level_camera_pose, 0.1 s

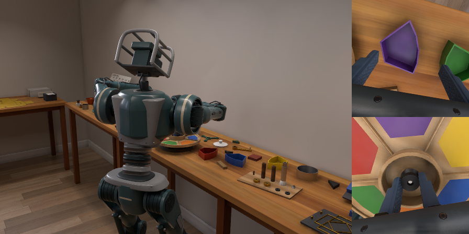R 9 589 1869, 0 100 -1, 72 1 69, 28. L -189 557 2042, 0 100 0, -59 0 81, 101. Base. Camera 1530, 0 25 97, 100 0 0
R502647717500600499572501569028 L453639761500600500441500581101 B500500500

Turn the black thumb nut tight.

R502647717501600500598499521000
